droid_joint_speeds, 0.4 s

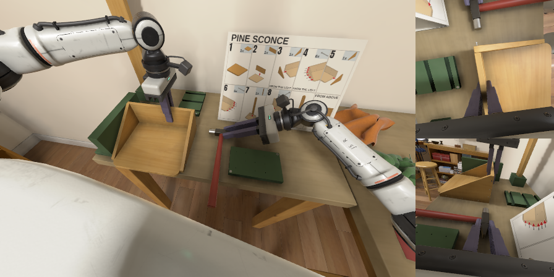R joints 55 23 -59 79 -72 64 -64, 482 73 19, -14 86 -49, 99 17 0, 20. L joints 100 57 -95 105 95 -92 -33, 450 284 56, 0 2 -100, -99 -17 0, 10. Torso joints 292. Base. Head 20 52. Camera 141 25 414, 58 21 -79, 34 -94 0

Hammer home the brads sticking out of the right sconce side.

[0.06, 0.02, 0.02, 0.05, 0.01, 0.03, 0.09, 1.00, 0.00, 0.00, 0.00, 0.00, 0.00, 0.00, 0.00, 1.00, 0.000, 0.000, 0.000, 0.000, 0.00, 0.00]
